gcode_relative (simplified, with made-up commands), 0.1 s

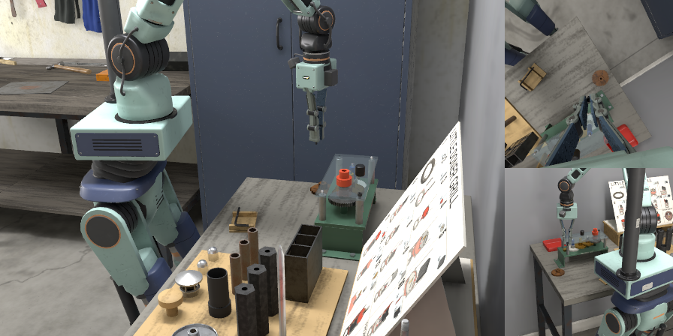R 435 98 186, 0 0 -100, 48 88 0, 8. Base. Camera 490 -1288 672, -15 91 -38, 99 14 -5

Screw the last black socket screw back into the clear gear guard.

G91 G1 X13.8 Y-7.9 Z0.8 A0.0 B0.0 C10.4 S0.0
